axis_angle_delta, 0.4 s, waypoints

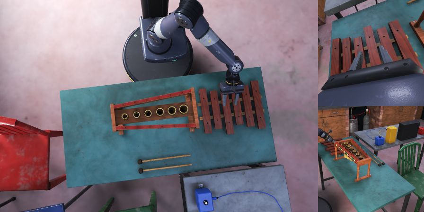R 514 323 95, 75 -1 -66, -1 -100 1, 49. Base. Camera 614 -73 1306, -11 2 -99, 12 99 0

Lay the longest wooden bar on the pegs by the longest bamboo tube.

position: 0.0 0.2 -2.5; rotation: 0.59 0.14 0.80 0.2
base: 0.1 -0.1 0.0
